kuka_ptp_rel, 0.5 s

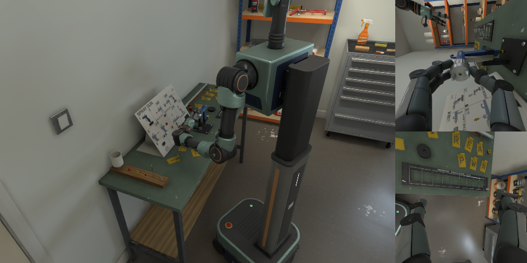R joints 7 40 123 28 -97 73, 509 -391 264, 48 -16 -86, 46 -79 40, 126, tips 0 -75 146, 12 74 147, -12 74 147. L joints -6 8 87 103 -67 -107, 468 76 163, 40 -92 0, 11 4 -99, 29, tips 0 23 145, 12 -22 146, -12 -23 146. Torso joints 792. Base. Camera -547 962 979, 62 -54 -57, -67 -74 -3

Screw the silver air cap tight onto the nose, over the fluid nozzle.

R: PTP_REL {A1 -0.23, A2 0.49, A3 0.23, A4 0.37, A5 0.20, A6 0.39}
L: PTP_REL {A1 -0.08, A2 0.02, A3 0.22, A4 0.00, A5 0.09, A6 -40.10}
L: GRIP(10.4)
L: SET_index({index_x 0.0, index_y 3.8, index_z -2.1})
L: SET_middle({middle_x 0.0, middle_y -2.1, middle_z 1.6})
SET_base({forward 0.3, left 0.1, turn_left 0.02})
